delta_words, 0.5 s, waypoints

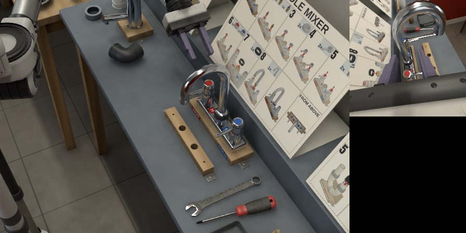R 69 880 935, 39 46 -80, -90 0 -44, 40. Base. Camera 1108, 0 77 64, 100 0 0

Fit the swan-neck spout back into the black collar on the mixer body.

done
